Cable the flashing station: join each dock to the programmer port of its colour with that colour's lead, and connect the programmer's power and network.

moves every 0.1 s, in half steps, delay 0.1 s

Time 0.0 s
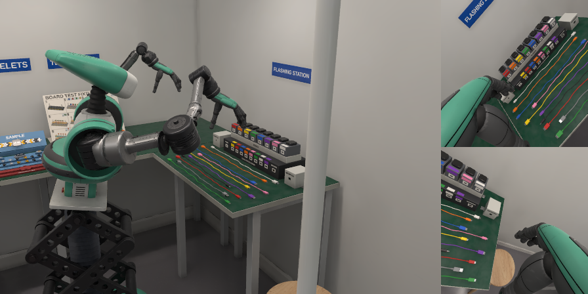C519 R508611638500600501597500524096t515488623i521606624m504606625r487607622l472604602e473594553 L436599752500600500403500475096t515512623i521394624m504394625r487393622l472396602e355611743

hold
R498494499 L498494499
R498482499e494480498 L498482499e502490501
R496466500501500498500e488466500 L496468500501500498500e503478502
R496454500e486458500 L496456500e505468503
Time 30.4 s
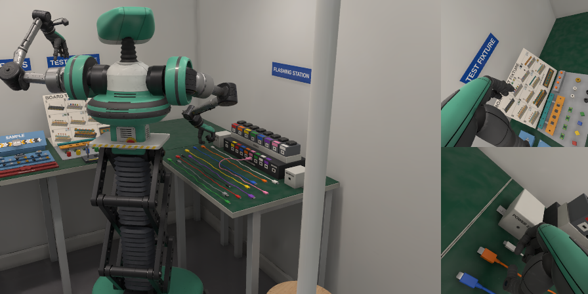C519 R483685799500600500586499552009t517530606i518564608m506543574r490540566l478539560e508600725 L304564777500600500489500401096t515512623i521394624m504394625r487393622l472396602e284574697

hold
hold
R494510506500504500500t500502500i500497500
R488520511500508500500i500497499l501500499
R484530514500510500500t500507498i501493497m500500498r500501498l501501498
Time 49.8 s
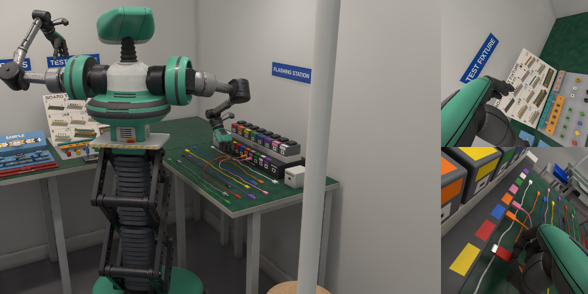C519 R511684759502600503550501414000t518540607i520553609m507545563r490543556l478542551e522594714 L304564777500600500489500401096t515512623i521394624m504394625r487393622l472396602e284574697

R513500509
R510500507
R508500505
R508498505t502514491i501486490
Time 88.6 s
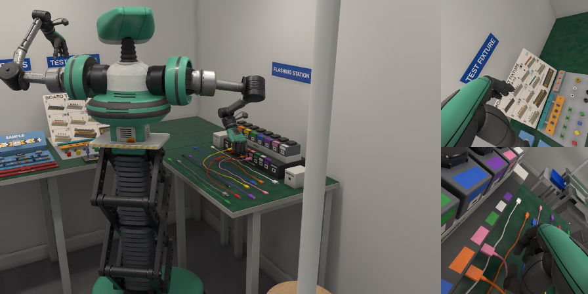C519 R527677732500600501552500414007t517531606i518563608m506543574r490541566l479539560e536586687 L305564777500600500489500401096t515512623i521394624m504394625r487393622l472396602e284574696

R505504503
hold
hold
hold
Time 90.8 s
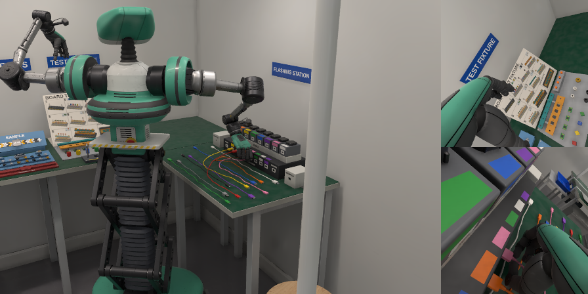C519 R531685734500600500555500416000t517536607i519554609m506543574r490541566l479539560e535588691 L304564777500600500489500401096t515512623i521394624m504394625r487393622l472396602e284574697

Rt500501498i500496497
Rt501508495i502490494m500500498r500500497l500500498
Rt502514492i503486491m500500497l501500497
Ri503486491m500500497r500500497
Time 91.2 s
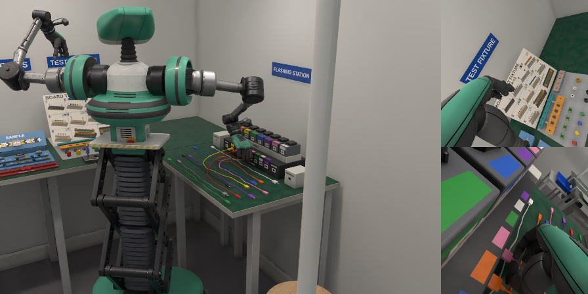C519 R531685734500600500555500416000t518537605i520552607m506543572r490541564l479539558e535588691 L304564777500600500489500401096t515512623i521394624m504394625r487393622l472396602e284574697

Rt502516491i503485489m500500497r500500497l501501497
Rt502517490i503484488m500500497r500500497
Rt502513493i503487492m500500497r500500497l500500498
Rt501510495i502489494m500500497r500500497l500500498
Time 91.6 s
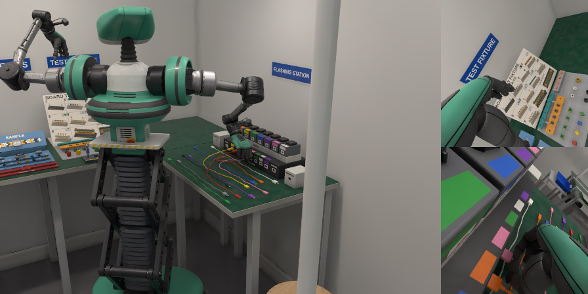C519 R531684734500600500555500416000t518538605i519551607m506543569r490541561l479540555e535588691 L304564777500600500489500401096t515512623i521394624m504394625r487393622l472396602e284574697

Rm500500497l500500498
Ri502489493m500500497r500501497l500501498
hold
Rt501511494m500501498l500501498
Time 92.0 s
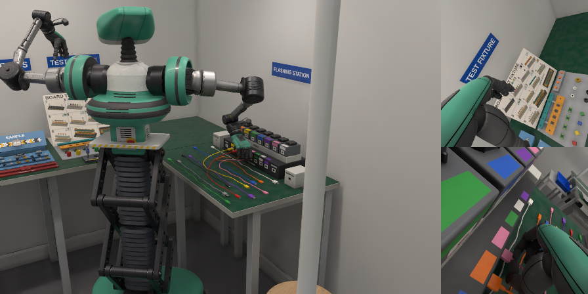C519 R531684734500600500555500416000t518538606i520552608m506543565r490541558l479540553e535588691 L304564777500600500489500401096t515512623i521394624m504394625r487393622l472396602e284574697

R502500504500504500500t502513492i503486490r499501499
R504498505500508500500t502516491i503484488m500501499l500501499
R507496507t503518489i504482486m500501499r499501499
R511496509500504500500t503520487i505481485r500501499
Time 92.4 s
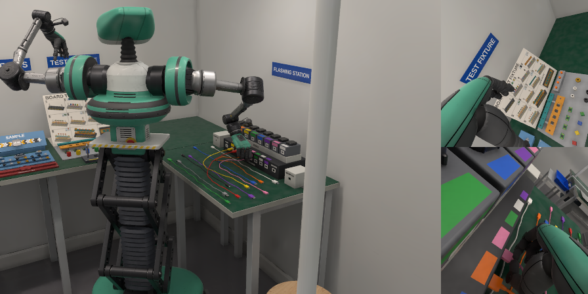C519 R531684734500600500552500415000t517538606i519551608m506544563r490542556l478541551e535588691 L304564777500600500489500401096t515512623i521394624m504394625r487393622l472396602e284574697

R512498510t503522485i505479482
R512498510t504522484i506478481
hold
R512500510t505522484
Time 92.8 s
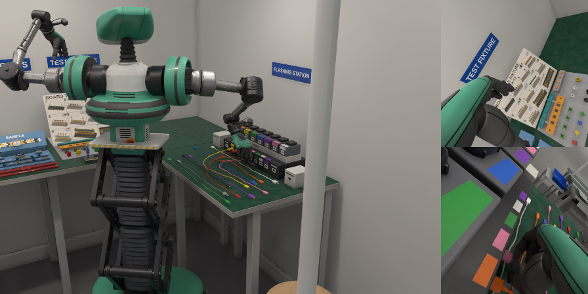C519 R531684734500600500551500414000t516539606i519551608m506545563r490543556l478542551e535588691 L304564777500600500489500401096t515512623i521394624m504394625r487393622l472396602e284574696

R511500509
hold
hold
Rt504516490i504485488m500500502r500499502l500499501
Rt502503497i500500496m500499504r500498507l500499503
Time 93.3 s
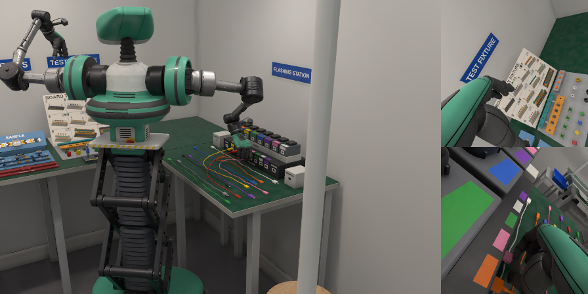C519 R531684734500600500551500414000t516539606i519551608m506545563r490542556l478541551e535588691 L304564777500600500489500401096t515512623i521394624m504394625r487393622l472396602e284574697

R509498508t502492500i499511499m500499509r500498506l501497506
Rt502490501i499513500m500499506l501498507
Rt501489502i498512500r500500502
Ri499509500m500500502r500500502
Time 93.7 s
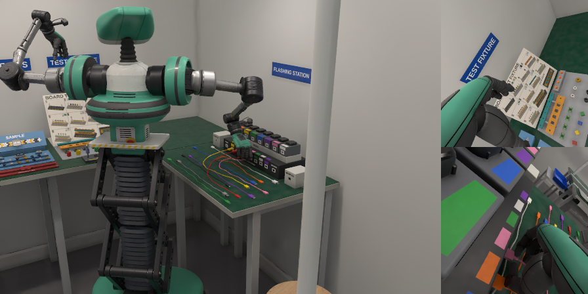C519 R532684735501600500551500414008t517530606i518564608m506543570r490540562l479539558e535588692 L304564777500600500489500401096t515512623i521394624m504394625r487393622l472396602e284574697

Rm500500502r500500502
Ri500499500m500500503r500500502l500500501
R498502499t501500500i500497500r500500502
R497502498
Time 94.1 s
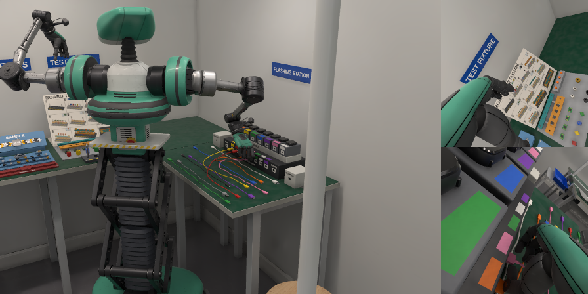C519 R532684735500600501551500414011t517528606i517566607m506543574r490540565l478539560e535588691 L305564777500600500489500401096t515512623i521394624m504394625r487393622l472396602e284574697

R495502497t501501500
R495502497
R495498497
R493492496
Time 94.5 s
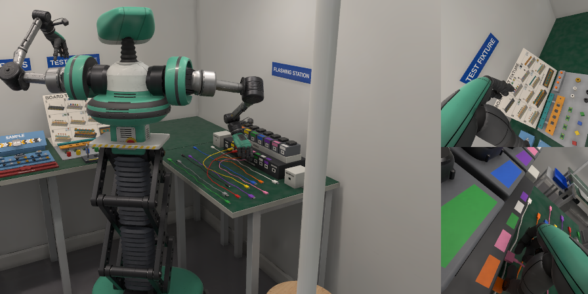C519 R531684735500600500551500414010t518529606i518565607m506543574r490540566l478539560e535588691 L305564777500600500489500401096t515512623i521394624m504394625r487393622l472396602e284574697

R487482494500496500500t500501500
R479476491500492500500
R464472489500484500500
R448472488500476500500
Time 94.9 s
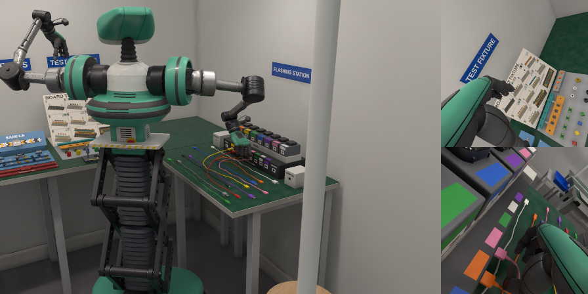C519 R527680733500600501556500417009t518530606i518565607m506543574r490540566l478539560e536586689 L305564777500600500489500401096t515512623i521394624m504394625r487393622l472396602e284574697

R431478493500468500500
R416486501500464500500
R408494510498460499500
R405496515498460499500
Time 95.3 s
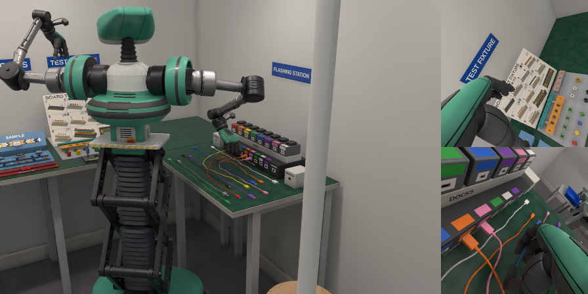C519 R509676734501600500577500436009t518530606i518565607m506543574r490540566l478539560e534588692 L304564777500600500489500401096t515512623i521394624m504394625r487393622l472396602e284574697

R405498518500458500500
R405498518499458502500
R406500516499460502500e464516563
R405500515500460500500
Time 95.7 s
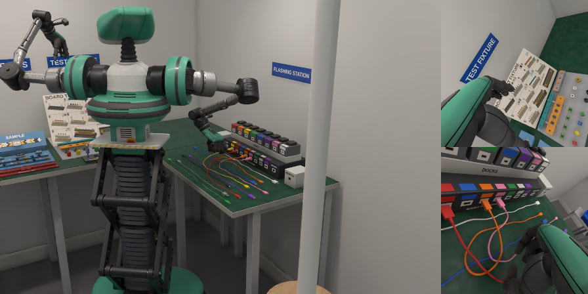C519 R492676737500600500591500458009t518530606i518565607m506543574r490540566l478539560e529592704 L305564777500600500489500401096t515512623i521394624m504394625r487393622l472396602e284574697

R405498518500460500500
R405498518500460500500
R405498518500458500500e440502571
R404500516499458502500e430484579
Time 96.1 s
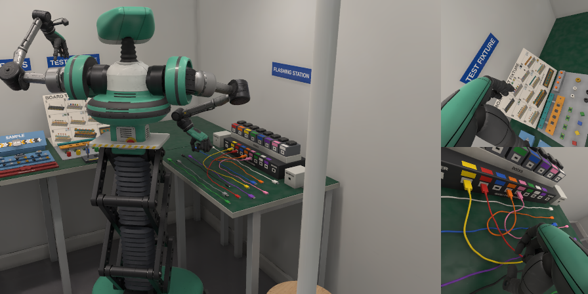C519 R473676741501600500599499485009t518530606i518565607m506543574r490540566l478539560e518595718 L305564777500600500489500401096t515512623i521394624m504394625r487393622l472396602e284574696

R405498518499460502500e425480575
R408498517500460500500e428492560
R411500516500460500500
R416504515502460501500
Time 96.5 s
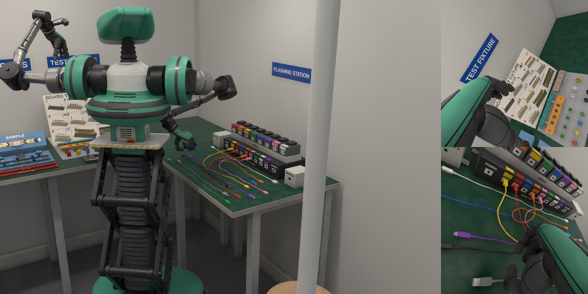C519 R451676745501600500598499517009t518530606i518565607m506543574r490540566l478539560e503593731 L304564777500600500489500401096t515512623i521394624m504394625r487393622l472396602e284574697

R433516512501460503500
R450528508499460502500
R471534505500464500500
R484536502500468500500
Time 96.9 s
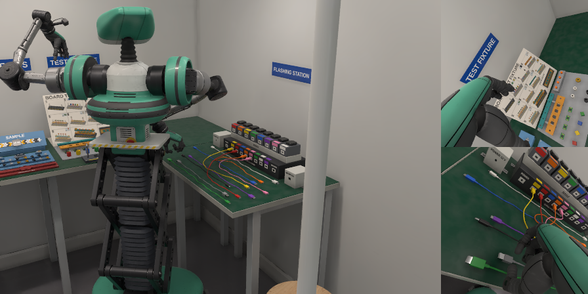C519 R443681747500600500591500540009t518530606i518565607m506543574r490540566l478539560e493595735 L304564777500600500489500401096t515512623i521394624m504394625r487393622l472396602e284574696

R494530501500476500500
R500522500500484500500
hold
hold
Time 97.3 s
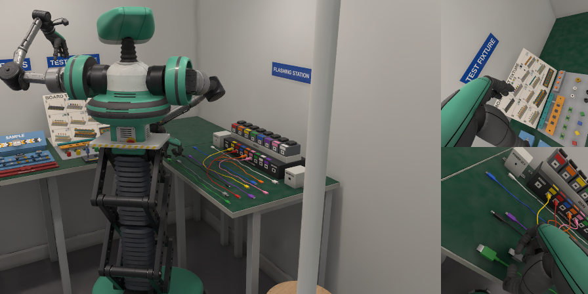C519 R442685747501600500586500552009t518530606i518565607m506543574r490540566l478539560e492595736 L304564777500600500489500401096t515512623i521394624m504394625r487393622l472396602e284574696

R500500500
hold
R499502502
R496508507
R491516513501500503500
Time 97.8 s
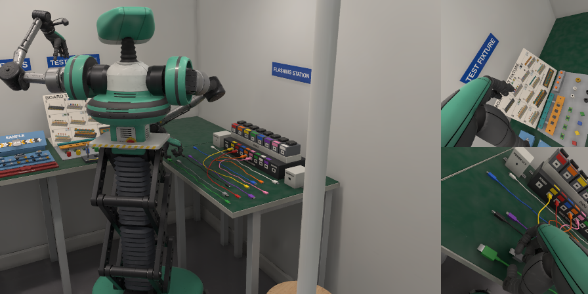C519 R441687747500600500586500551009t518530606i518565607m506543574r490540566l478539560e492596736 L304564777500600500489500401096t515512623i521394624m504394625r487393622l472396602e284574696

R488526518
R490532520
R492528512
R498518503
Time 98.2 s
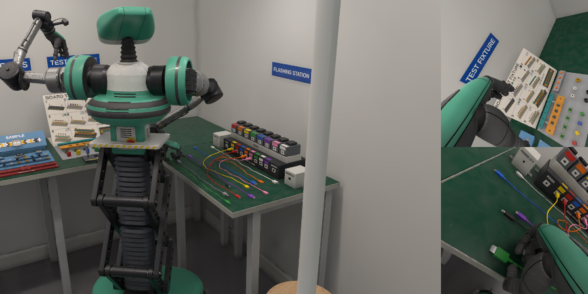C519 R440692751500600500586500551009t518530606i518565607m506543574r490540566l478539560e489599736 L304564777500600500489500401096t515512623i521394624m504394625r487393622l472396602e284574696

R500510500
R501504498i500499501
Rt500501499i500499500
Rt500504499i501496499m500500498r500500498l501501498
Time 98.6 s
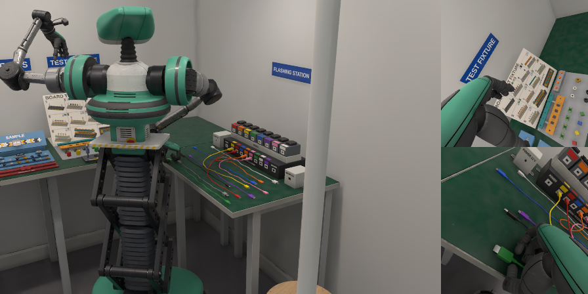C519 R440693751499600501586500551009t518530606i518565607m506543574r490540566l478539560e488599736 L304564777500600500489500401096t515512623i521394624m504394625r487393622l472396602e284574696

Rt500508497i501493497m500500497r500500497
Rt501514494i502487494m500500497l501500497
Rt503520489i504482490m500500497r500500497l500500497
Rt502517491i503485492m500500497r500500497
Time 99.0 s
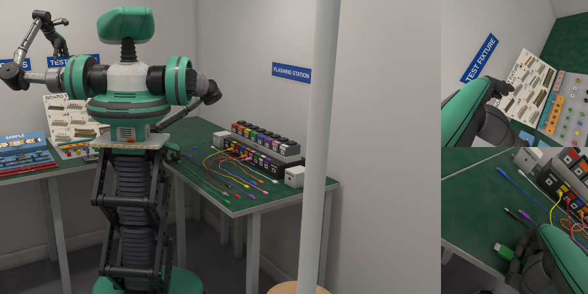C519 R440693751499600500586500551000t518540603i519556603m506543570r490540562l479539557e488599736 L304564777500600500489500401096t515512623i521394624m504394625r487393622l472396602e284574697

Rt502516491i503485493m500500497r500500497l501500498
Rt502516490i503484492m500500497r500500497l501501498
Rt502517488i503483490m500500497l500501498
Rt502519487i504482489m500500497r500501497l500500498
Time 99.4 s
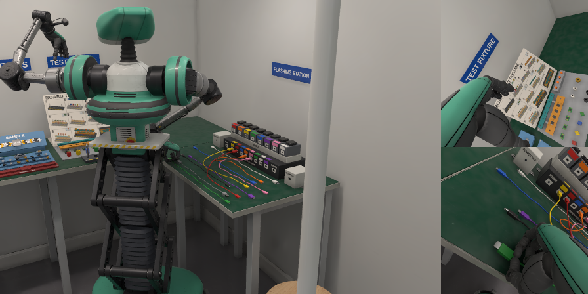C519 R439693750499600500586500552000t519541604i519556606m506543566r490540559l479540553e488599736 L304564777500600500489500401096t515512623i521394624m504394625r487393622l472396602e284574696

Ri504481488l500500498
Rm500501498l500501498
R500498500
R500492500t503520486i505480487m500501499r499501499
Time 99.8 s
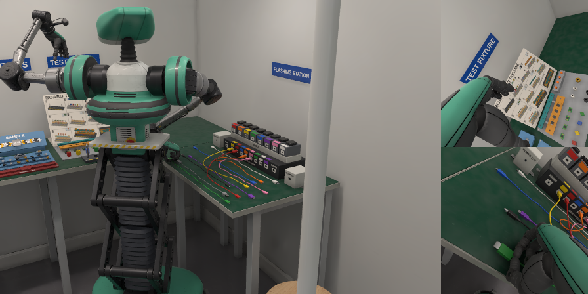C519 R439693751499600500586500552000t518541605i519556606m506544563r490541557l478541551e488599736 L304564777500600500489500401096t515512623i521394624m504394625r487393622l472396602e284574696

R500476500500506500500
R503460499500512500500
R509446497500522500500t503521485i505479485m500501500r500501499
R519442493501530498500
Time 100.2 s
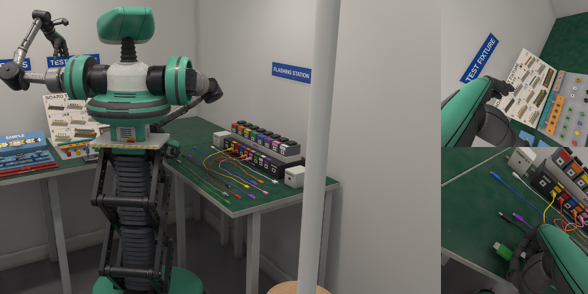C519 R440686750499600500590500544000t518541605i519555607m506545563r490542556l478541551e490596736 L304564777500600500489500401096t515512623i521394624m504394625r487393622l472396602e284574697

R536452485501538498500
R554468480503540499500t503522484i505479484r500501500l500501500
R572484473503542499500
R582494469503542499500
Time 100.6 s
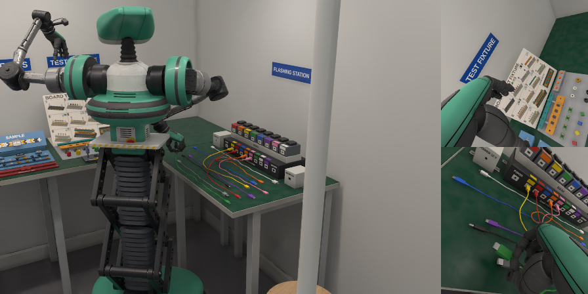C519 R450678747500600502598500518000t518541606i519555608m506545563r490543556l478542551e499594733 L304564777500600500489500401096t515512623i521394624m504394625r487393622l472396602e284574696

R587498465500540500500
R587500465500540500500
R585500467501542498500
R585500467501542498500
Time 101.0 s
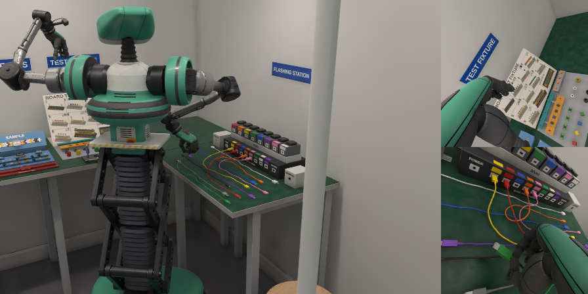C519 R468678740501600503599500489000t518541606i519555608m506545563r490543556l478542551e513593723 L305564777500600500489500401096t515512623i521394624m504394625r487393622l472396602e284574696

R585500467501540498500
R587500465501540498500
R587500465501542498500
R585498467501542498500
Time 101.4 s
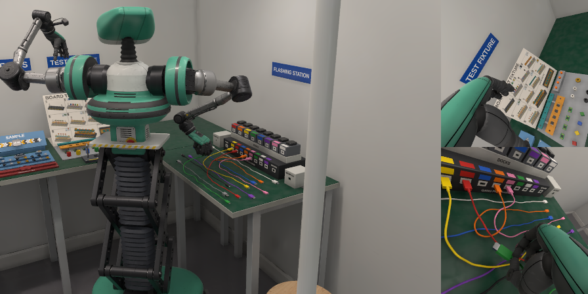C519 R485678732503600504592499461000t518541606i519555608m506545563r490543556l478542551e525590710 L304564777500600500489500401096t515512623i521394624m504394625r487393622l472396602e284574696

R585498467501542498500
R585498467503540499500
R585500467503540499500
R587500468501540498500
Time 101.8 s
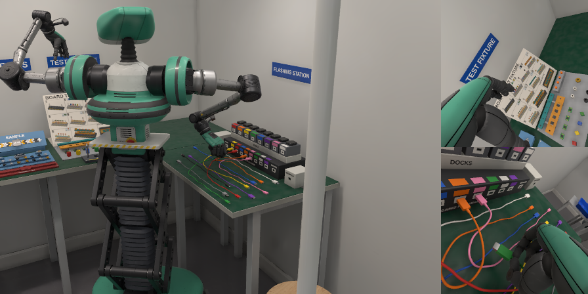C519 R505678725504600504575500434000t518541606i519555608m506545563r490543556l478542551e534587695 L304564777500600500489500401096t515512623i521394624m504394625r487393622l472396602e284574697

R586500470501540498500
R582500472500540500500
R577506481500534500500
R570514491501524498500
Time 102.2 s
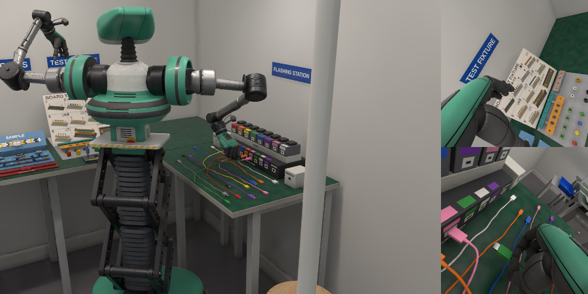C519 R520678720505600503557500418000t518541606i519555608m506545563r490543556l478542551e538583682 L305564777500600500489500401096t515512623i521394624m504394625r487393622l472396602e284574696

R557522504501514498500
R546526513
R531522515500502500500
R518516512
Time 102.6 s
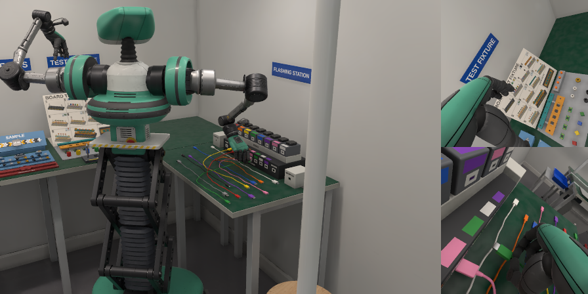C519 R530683721506600503552500414000t518541606i519555608m506545563r490543556l478542551e537584682 L305564777500600500489500401096t515512623i521394624m504394625r487393622l472396602e284574696

R507508507
R503502502
hold
hold
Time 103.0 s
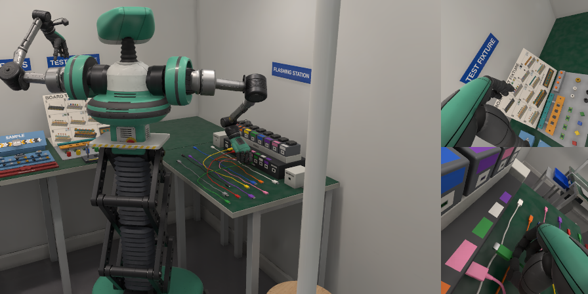C519 R531684722506600503552500414000t518541606i519555608m506545563r490543556l478542551e537584683 L304564777500600500489500401096t515512623i521394624m504394625r487393622l472396602e284574697

R502498504496498500500
R505498508492494502500
R508498510490494501500
R509498508493494500500
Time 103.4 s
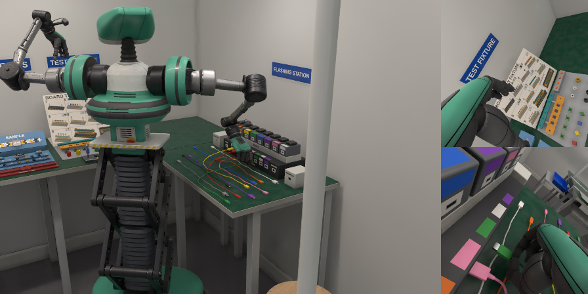C519 R532684723505600499554496416000t518541606i519555608m506545563r490543556l478542551e537585685 L305564777500600500489500401096t515512623i521394624m504394625r487393622l472396602e284574696

R511500509496496500500
R512500508
R510500507
R509498504
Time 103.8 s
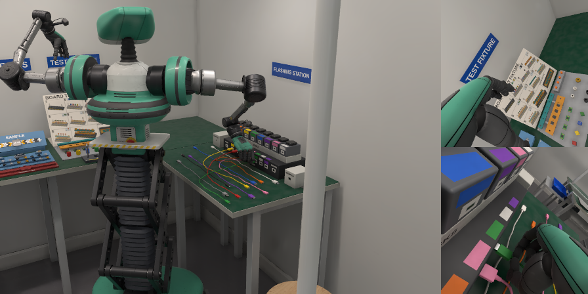C519 R534684725505600497556495417000t518541606i519555608m506545563r490543556l478542551e537585686 L305564777500600500489500401096t515512623i521394624m504394625r487393622l472396602e284574697

R507500504
R508500505
R507500504
hold
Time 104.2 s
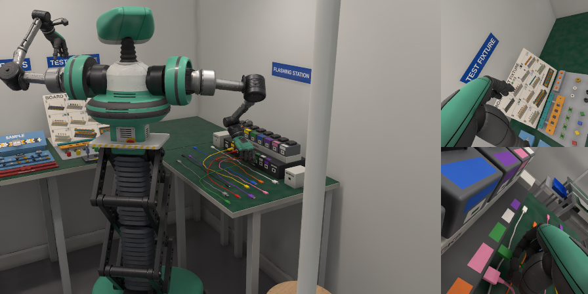C519 R534684725505600497556495417000t518541606i519555608m506545563r490543556l478542551e536585686 L304564777500600500489500401096t515512623i521394624m504394625r487393622l472396602e284574696

hold
R508500505
R512500508
R514500511e498494511
R516500513
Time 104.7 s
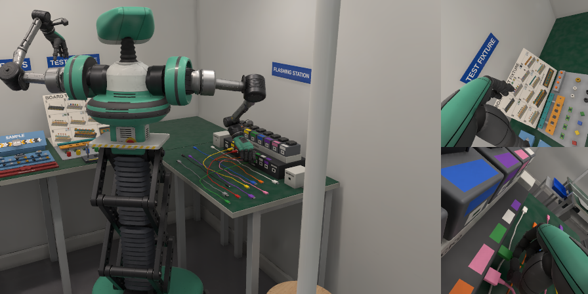C519 R535684725505600497556494417000t517541606i519555608m506545563r490543556l478542551e536585687 L304564777500600500489500401096t515512623i521394624m504394625r487393622l472396602e284574696

R516500515
R517502514500500500500
hold
hold
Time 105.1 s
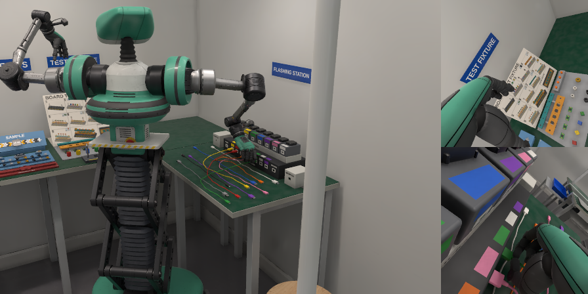C519 R536684726505600497555494417000t517541606i519555608m506545563r490543556l478542551e536585688 L304564777500600500489500401096t515512623i521394624m504394625r487393622l472396602e284574696

Ri505478483
Rt503515489i504484488m500500502r500499502l501499501
R508500510t501502497i501497496m500499504r500499504l501498505
Rt500490500i499507499m500498509r500497507
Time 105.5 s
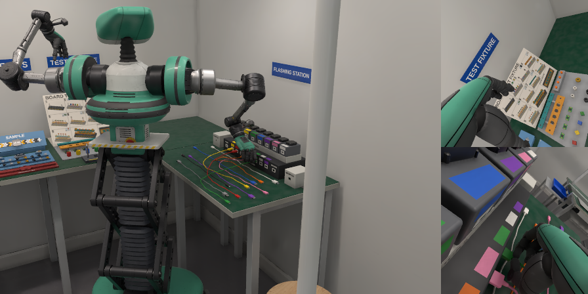C519 R536684726506600497555494417000t517541606i519556608m506544566r490542559l479541554e536585688 L304564777500600500489500401096t515512623i521394624m504394625r487393622l472396602e284574696

Rt501488501i499509500m500499505r500498507
Rt501487502i499509500r500499505l500500502
Ri499507501m500500502r500500502l500500502
Ri499505501m500500502r500500502
